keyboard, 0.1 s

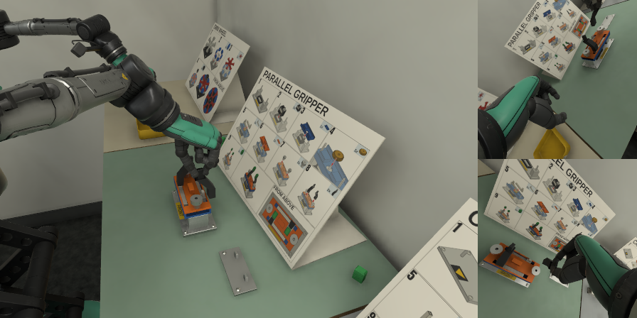R -68 358 506, 1 100 0, 95 -1 32, 0, tips 15 34 124, 16 55 125, 7 44 64, -10 41 57, -22 41 52. L -255 360 801, 1 100 0, -98 1 19, 20, tips 15 -22 124, 15 -71 125, 6 -43 74, -9 -40 66, -21 -39 59. Base. Camera 1342, 1 55 84, 100 -2 0

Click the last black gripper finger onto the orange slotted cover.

R> a6 f2 w10 middle 0 1 -1 L> x1
